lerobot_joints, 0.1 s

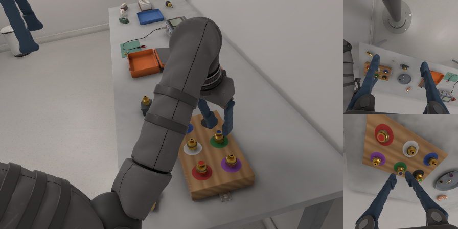R joints 31 23 -5 102 141 155 121, 577 -335 94, 25 2 -97, -6 100 0, 27. L joints 117 16 -85 113 -97 111 -142, 340 -20 351, 0 0 -100, 41 91 0, 124. Camera 210 -630 522, 47 62 -63, 72 -68 -13
{"right_j1.pos": 31.4, "right_j2.pos": 22.5, "right_j3.pos": -4.8, "right_j4.pos": 101.7, "right_j5.pos": 140.9, "right_j6.pos": 154.6, "right_j7.pos": 121.1, "right_grip.pos": 22, "left_j1.pos": 116.7, "left_j2.pos": 16.1, "left_j3.pos": -85.1, "left_j4.pos": 113.1, "left_j5.pos": -97.5, "left_j6.pos": 110.7, "left_j7.pos": -142.0, "left_grip.pos": 100}

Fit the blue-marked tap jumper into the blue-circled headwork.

{"right_j1.pos": 30.4, "right_j2.pos": 20.0, "right_j3.pos": -3.1, "right_j4.pos": 100.5, "right_j5.pos": 140.0, "right_j6.pos": 151.4, "right_j7.pos": 121.1, "right_grip.pos": 22, "left_j1.pos": 116.6, "left_j2.pos": 16.1, "left_j3.pos": -85.0, "left_j4.pos": 113.1, "left_j5.pos": -97.5, "left_j6.pos": 110.6, "left_j7.pos": -142.0, "left_grip.pos": 100}
